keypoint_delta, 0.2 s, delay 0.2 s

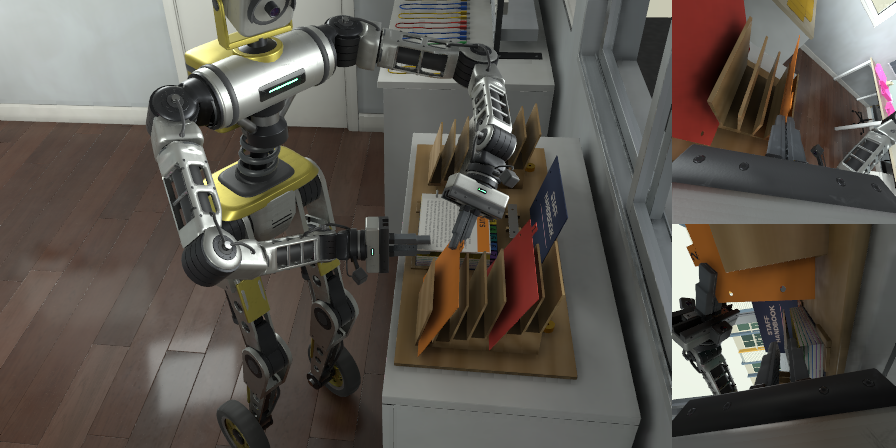R 132 957 1133, 100 1 -4, -2 100 -9, 13. L 181 873 1031, -41 61 -68, -88 -46 12, 1. Base. Camera 1894, -3 62 78, 100 5 0

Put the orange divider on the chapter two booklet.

R497500489500500500501500500 L497486501510504499502499500 B500500500
